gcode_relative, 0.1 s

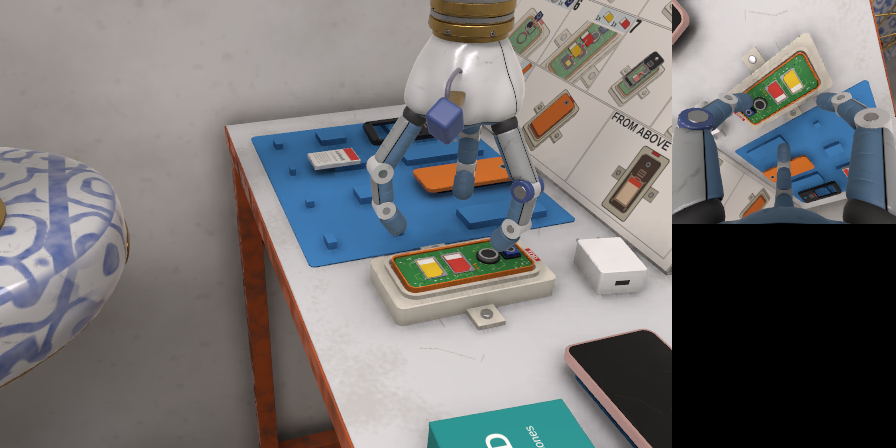R 488 -126 57, 0 -1 -100, -36 93 -1, 80, tips 0 -47 146, 42 25 146, -42 24 146. Camera 228 -538 337, 30 80 -52, 93 -36 -1

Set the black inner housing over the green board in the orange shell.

G91 G1 X3.4 Y8.4 Z1.6 A-0.2 B-0.1 C-0.9 S112.0
M100 (thumb) 0.0 -5.9 0.0
M100 (index) 5.0 2.3 -0.8
M100 (middle) -5.3 3.0 -1.0
